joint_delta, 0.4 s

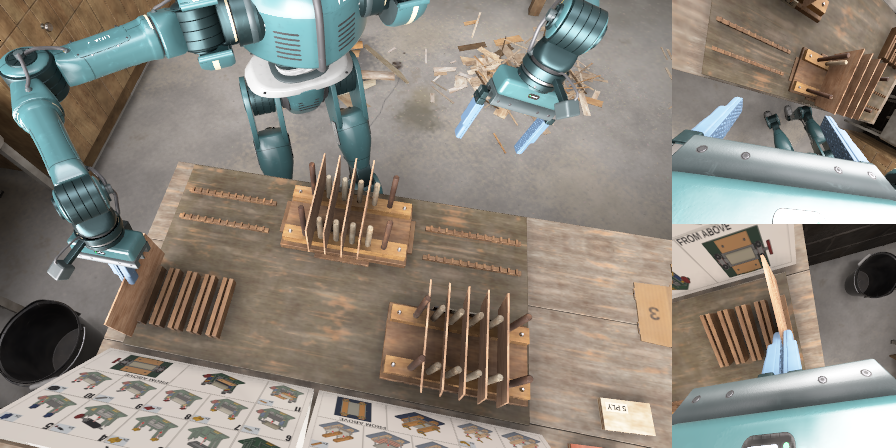R joints 114 77 -111 95 -95 82 -133, 472 -483 128, 21 -12 -97, -50 -87 0, 2. L joints 126 49 -108 90 -55 83 -163, 489 211 275, 9 -33 -94, -39 -88 27, 110. Torso joints 363. Base. Camera 841 -198 874, -42 14 -90, 32 95 0

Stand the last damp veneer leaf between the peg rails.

R553455559501535610533498 B500500500
